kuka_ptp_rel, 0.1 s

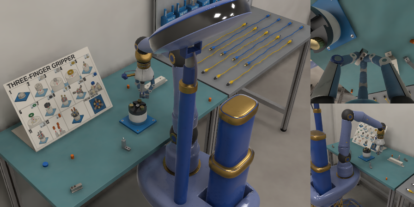R joints 8 0 -10 116 0 64 38, 385 -106 74, -1 1 -100, 56 -83 -1, 6, tips 0 -14 146, 4 8 143, -6 8 143. Torso joints 389. Base. Camera -679 967 1170, 54 -58 -61, -73 -68 1

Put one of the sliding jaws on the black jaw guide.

PTP_REL {A1 -1.55, A2 -0.11, A3 1.64, A4 -1.44, A5 0.66, A6 1.97, A7 11.17}
GRIP(18.9)
